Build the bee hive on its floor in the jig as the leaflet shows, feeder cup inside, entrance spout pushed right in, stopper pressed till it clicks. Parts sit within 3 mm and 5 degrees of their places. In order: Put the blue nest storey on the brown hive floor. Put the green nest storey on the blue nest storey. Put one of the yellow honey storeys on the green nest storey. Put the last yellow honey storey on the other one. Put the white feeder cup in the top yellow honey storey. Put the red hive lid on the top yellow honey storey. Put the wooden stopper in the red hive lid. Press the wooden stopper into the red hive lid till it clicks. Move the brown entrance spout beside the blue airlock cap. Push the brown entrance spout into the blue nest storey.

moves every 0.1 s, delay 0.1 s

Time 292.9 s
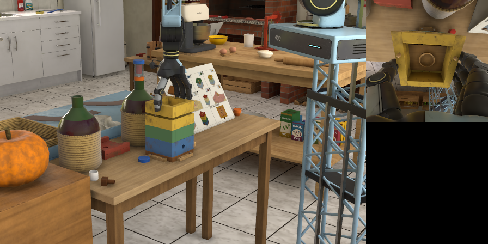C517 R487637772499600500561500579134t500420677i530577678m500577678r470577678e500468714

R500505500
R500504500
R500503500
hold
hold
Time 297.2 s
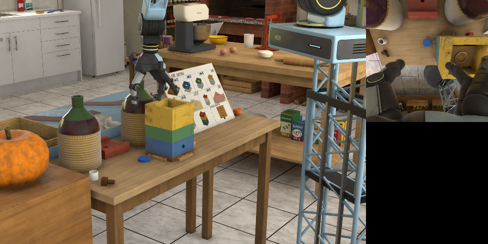C517 R465628747495600505566500575099t500433676i530625657m500556678r470624657e502464687

R475510472t500509500m500489500
R475511473501501502500t500509500m500488500
R474512473502500503500t500509500m500488500
R475514473t500509500m500495500
R475516474502499502500t500509500m500495500
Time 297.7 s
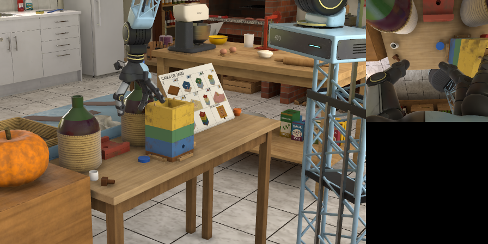C517 R450634731492599508568500574068t500446676i530625657m500538678r470624657e499473671

R475518477502499503500t500510500e496522479
R476520477502498503500t500511500e496522482
R478521478502498503500t500501500m500498500e496521485
R477523479502498503500t500507499i500497503m500488497r500497503
R478525479502497503500t500502500i500499500m500501500r500501500
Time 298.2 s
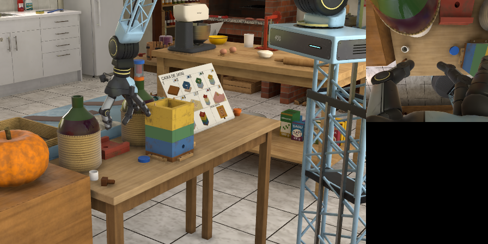C517 R437645720488599511566500576053t500456676i530625657m500532678r470624657e497486662

R479526480502497503500t500505500m500503500
R480527481502497504500t500504500i500502498m500506501r500501499
R482528482502498504500i500503497
R483530482502498503500i500503497
R483530483502497503500i500505496r500502498
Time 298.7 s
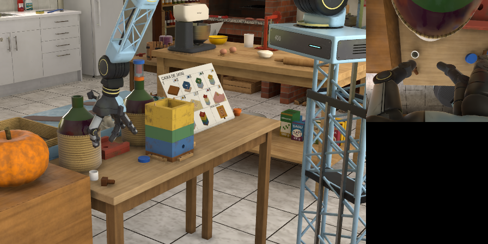C517 R427660710483597514562500578050t500461676i530620661m500535678r470623659e494501656

R483530484502497503500i500505496
R486525487501498503500
R489520489501498503500
R493513493
R496509496
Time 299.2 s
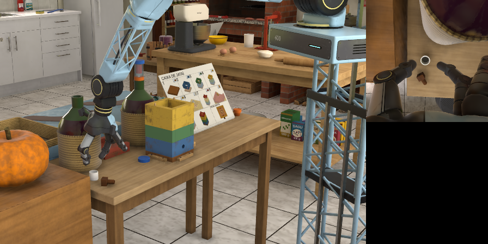C517 R421672704479596516559500581050t500462676i530625657m500535678r470623659e493513653

R497504498
R499502499
hold
hold
hold
hold
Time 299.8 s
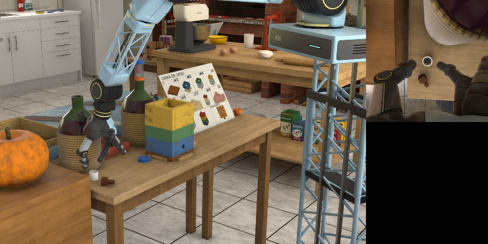C517 R420673703478596516559500581050t500462676i530625657m500535678r470623659e493514653

hold
hold
hold
R500499501
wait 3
R500504500
R500508501
R500513502
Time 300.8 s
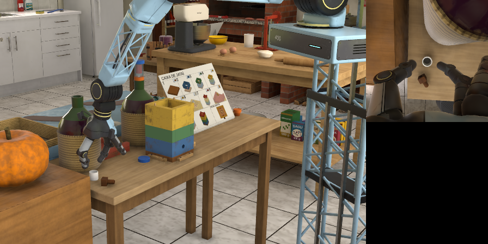C517 R420674703478596516559500581050t500462676i530625657m500535678r470623659e493514653

R499515502e498514502
R499516502e498514503
R499513501e498512503
R501510501e498509503
R500506500e499503503
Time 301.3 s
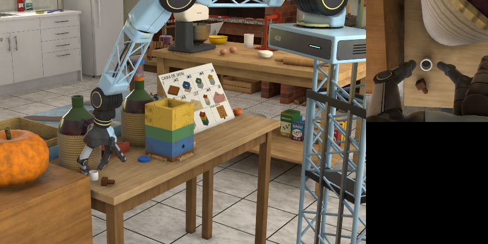C517 R420682704478596516559500581050t500462676i530625657m500535678r470623659e492522655

R500503500e499502502
Re500501500
hold
hold
R500500500
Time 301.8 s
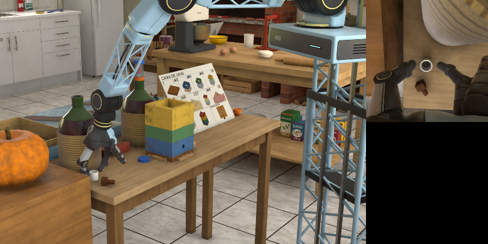C517 R419682704478596516559500581050t500462676i530625657m500535678r470623659e492522655

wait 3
Rt500503500m500497500r500502498
Rt500507500m500494500
Rt500510500m500491500
Rt500511500m500489500
Rm500493500
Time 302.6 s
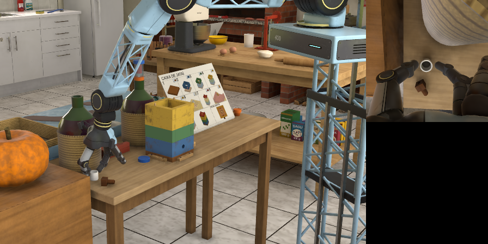C517 R420683704478596516559500581033t500471676i530625657m500527678r470622659e492523655

Rt500503499i500498501m500495499r500502498
Rt500506498i500495504m500490497r500499501
Rt500510497i500493506m500483494r500495504
Ri500492506r500492506
Rt500512496i500492506m500484494r500491507
R500494500i500492506r500492506
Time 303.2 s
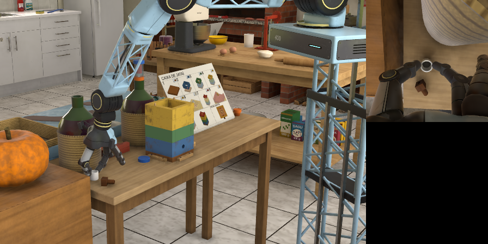C517 R420683704478596516559500581026t500474675i530616664m500523677r470615665e492523655

R501485501i500492505r500492505
R503473503500499501500t500511497i500492505r500496502
R507463506500498500500i500492505r500497502
R513457511500497500500i500492505r500494503
R520456517500496500500i500492504e504445520
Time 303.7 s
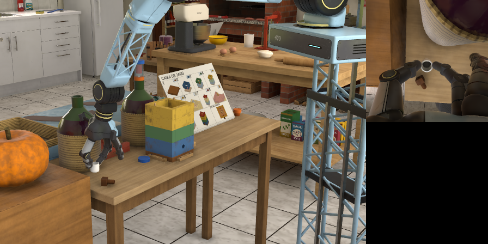C517 R421670706477596516557500582025t500474675i530604672m500523677r470607671e492506659

R526459521500495499500e503445533
R529466524500494499500i500495502r500496502e503447546
R528472524500494499500i500496502r500495502e504453552
R524480520500495499500e505463549
R518485515499496499500e505473546
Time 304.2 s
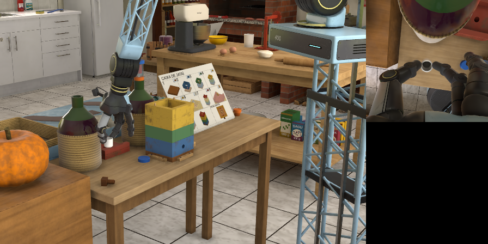C517 R435652717476596514549500587025t500474675i530595676m500523677r470597675e494480683

R516488512499497499500r500498501e506478548
R515488512500497500500e508480550
R518484514500496500500e511478553
R522478518499494500500e516474552
R525475520499493500500e521472547
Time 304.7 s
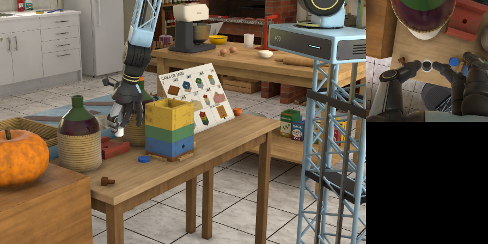C517 R443646722475596513544499590025t500474675i530594677m500523677r470595676e498470705

R529469521499490500500
R532463522500488500500
R532464526500487499500
R532470529499486499500
R532479535499487499500
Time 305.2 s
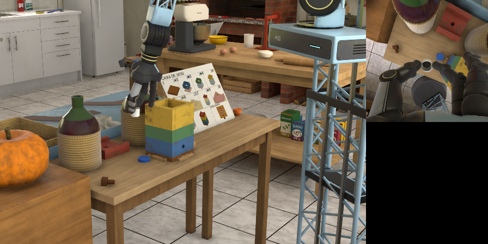C517 R459628735473596508524499597025t500474675i530594677m500523677r470594676e516450732

R533487543499488500500
R531494545499489500500e530494548
R529498545500490499500e528498545
R531501548500489499500e531501549
R532504551499490500500e534506552
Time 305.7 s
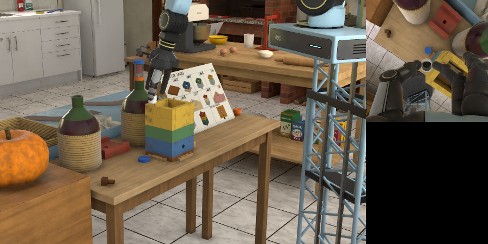C517 R474623755473596502504499600025t500474675i530594677m500523677r470594676e532447757

R527508543499491500500e530509545
R520511533500492500500
R514512522500493500500
R508512513500495500500
R504510505
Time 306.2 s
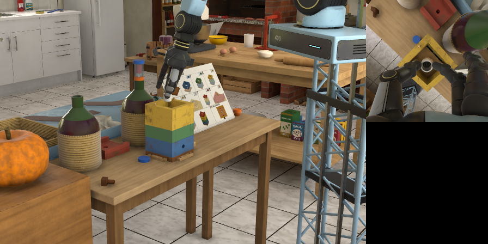C517 R486628773473596497489500599025t500474675i530594677m500523677r470594676e543453774

R501506501
hold
hold
R500500499500499500500
hold
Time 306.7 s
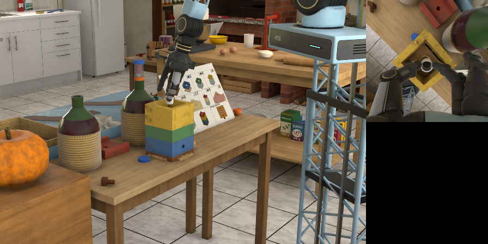C517 R486630773473596496488500599025t500474675i530594677m500523677r470594676e543454775

R500500500
hold
hold
R500501499
R500503499
R501505499
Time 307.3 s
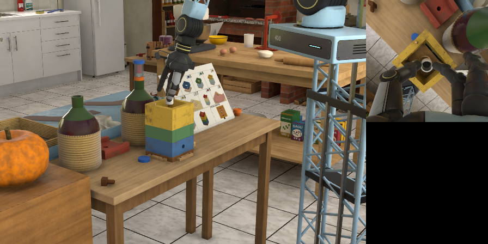C517 R486631773473596496487500599025t500474675i530594677m500523677r470594676e542455776

R501505499
R501505498
R500505498
R500505498
R501505499
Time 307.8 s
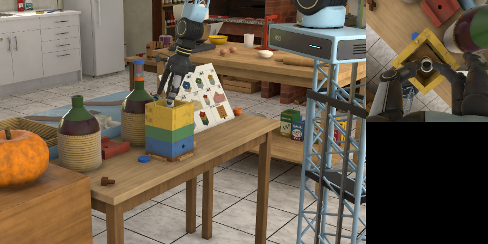C517 R486634772473596496487500599025t500474675i530594677m500523677r470594676e541457777

R501505499
R501505499
R500505499
R500506499
R500506500
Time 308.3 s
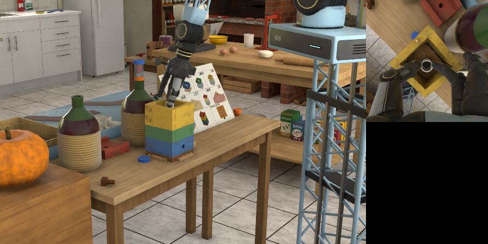C517 R487636772473596496487500599025t500474675i530594677m500523677r470594676e540460778

R500505500
R500505500
R500505500
R500505500
hold
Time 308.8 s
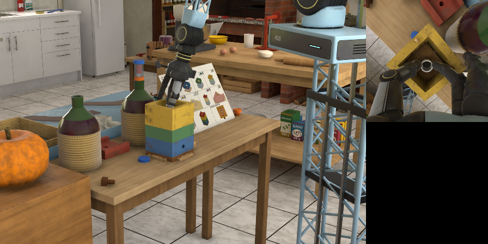C517 R487639772473596496487500599025t500474675i530594677m500523677r470594676e539462779

R500500500
R500500500
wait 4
Rm500485495
Rt500505499m500493498
Rt500499500m500499500
Rm500501500
Rt500499500
Rt500499500m500501500
Rt500498500m500501500
Rt500496500m500504500
hold
Ri500511494r500511494
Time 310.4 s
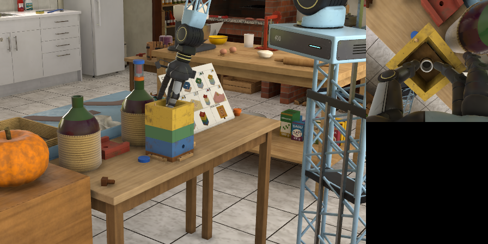C517 R487639772473596496487500599035t500469676i530594677m500528678r470594676e539462780

Ri500517491r500517491
Rt500499500i500517490m500501500r500517490
Ri500516489r500516489
Ri500514489r500514490
Rm500501500r500511492
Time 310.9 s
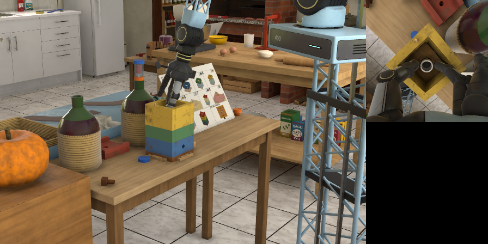C517 R487639772473596496487500599038t500468676i530618662m500529678r470618662e539462780

R501496500i500507495
R501490500r500502498
R500483500
R500476499r500502498
R500473499r500503497
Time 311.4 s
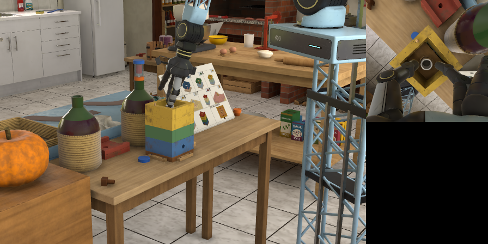C517 R487633772473596496487500599039t500468676i530625657m500530678r470622659e542456777

R501474500
R500482500
Rr500504496
hold
R500500500
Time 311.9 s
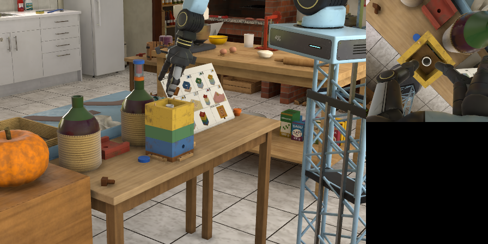C517 R487625772473596496487500599039t500468676i530625657m500530678r470622659e545449773

hold
hold
hold
hold
R500500499
hold
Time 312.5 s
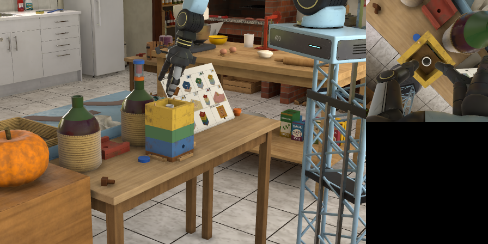C517 R487625772473596496487500599039t500468676i530625657m500530678r470622659e545449773

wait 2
Rt500499500
Rt500489503i500494504m500510503r500498501
Rt500469506i500484512m500525504r500491507
Rt500450503i500474517m500546503r500481513
Rt500453498i500473516m500545499r500476513
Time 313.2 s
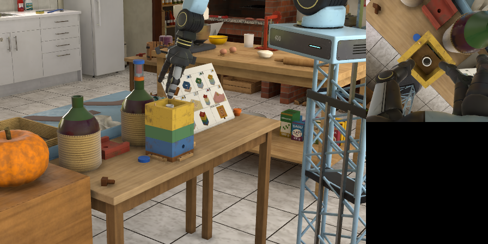C517 R487625772473596496487500599091t500441682i530610668m500556683r470608670e545449773

Rt500465494m500530496
Rt500483495m500517496
Rt500492496m500509497r500497500
Rt500497498r500499500
R498500499t500500499i500497500m500499499r500497500
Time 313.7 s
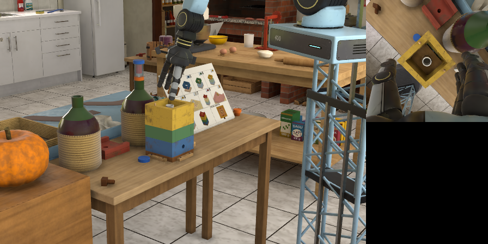C517 R487625772473596496487500599152t500409677i530591678m500589678r470590678e545449773

R491502496501497499500t500502501i500497501m500498501r500498501
R481505493501494498500t500511504i500494502m500494502r500494502
R468508489501491496500t500501500i500501500m500499500r500500499
R460511487501489495500t500506502i500497501m500497501r500497501
R454514485502487495500t500511503i500494502m500494502r500494502
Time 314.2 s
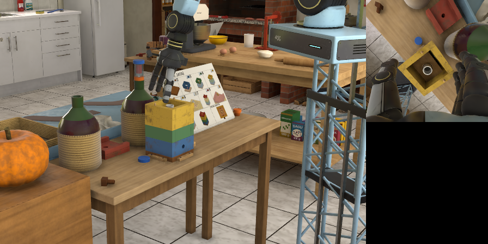C517 R475628768478597494475500597149t500414678i530587679m500586679r470586679e532453764

R452516487503485495500t500497498i500502499m500502499r500501499
R451518492503484494500t500501500i500501500m500499500r500499500
R450520497503484494500t500491496i500503498m500505498r500505498
R451522504504485495500m500503499r500503499
R453523510504485496500t500495498
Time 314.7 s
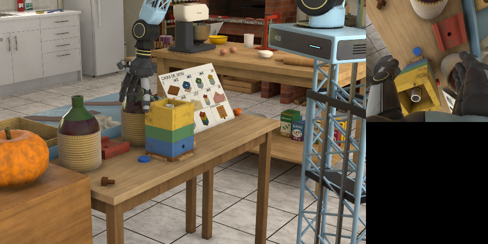C517 R452637764488599493452501588149t500414677i530586679m500586679r470586679e515465752

R454522516504486496500i500501499
R456522520504487496500
R458524522505488496500
R463528522505489497500
R471537518504490499500
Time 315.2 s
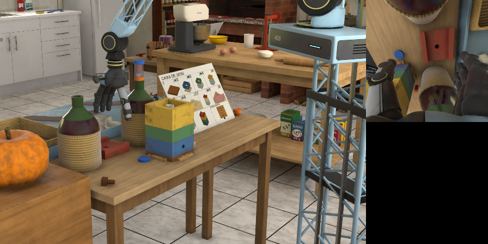C517 R427651775499600498430501572152t500410676i530587678m500587678r470587678e498494747

R480543514502491500500
R489541508501493500500
R495533504501495501500
R499523500
R501514500501499501500
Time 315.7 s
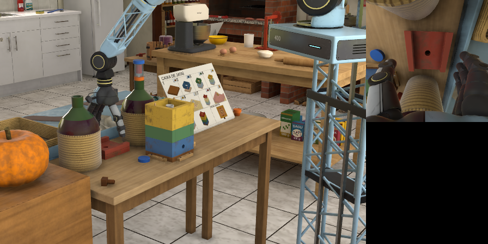C517 R421668779501600499423501563152t500410676i530587678m500587678r470587678e495514749

R500507501501499501500
R501504500
hold
hold
hold
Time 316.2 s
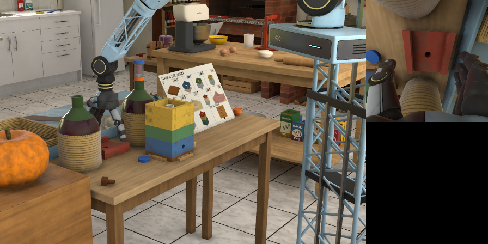C517 R422671779500600500422500562152t500410676i530587678m500587678r470587678e494517748

R500501500
R500508500
R500517501e502516506
R501524501e500523504
R501526502
R500522499
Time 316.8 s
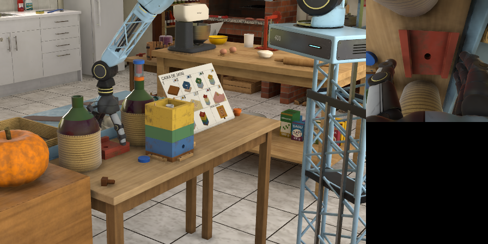C517 R422679779500600500422500562152t500410676i530587678m500587678r470587678e494526750

R500514500
R500506501
R501503501
hold
hold
